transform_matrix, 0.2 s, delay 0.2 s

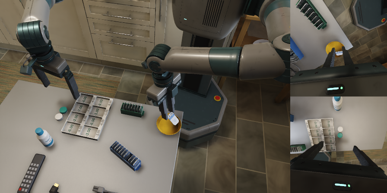R 647 -372 116, 0 0 -100, 0 -100 0, 128. L 536 24 55, 6 20 -98, -96 27 0, 29. Camera 983 144 797, -52 -25 -81, -43 90 -1
right matrix: 1.000 0.001 -0.002 0.647 0.001 -1.000 0.001 -0.372 -0.002 -0.001 -1.000 0.116; gripper: 0.128
left matrix: -0.266 -0.962 0.056 0.536 -0.942 0.271 0.198 0.024 -0.206 0.000 -0.979 0.055; gripper: 0.029

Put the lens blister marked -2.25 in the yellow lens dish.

right matrix: 1.000 0.001 -0.002 0.647 0.001 -1.000 0.000 -0.372 -0.002 0.000 -1.000 0.116
left matrix: -0.266 -0.962 0.055 0.538 -0.942 0.272 0.198 0.022 -0.206 0.001 -0.979 0.036; gripper: 0.040
